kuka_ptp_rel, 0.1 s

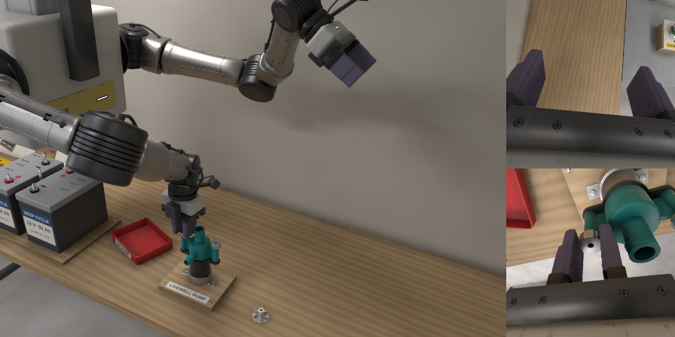R joints 90 7 -124 112 76 -58 -156, 359 12 158, 0 0 -100, 100 -10 0, 22. L joints 79 16 -41 86 27 -94 38, 699 129 593, 82 0 -57, 0 -100 0, 94. Torso joints 465. Base. Camera 865 -691 808, -37 80 -48, 89 44 5

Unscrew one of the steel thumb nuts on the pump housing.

R: PTP_REL {A1 -0.01, A2 0.03, A3 0.03, A4 -0.03, A5 0.00, A6 -0.03, A7 -0.06}
R: GRIP(37.0)
L: PTP_REL {A1 0.02, A2 -0.02, A3 0.00, A4 -0.05, A5 -0.01, A6 0.03, A7 -0.01}
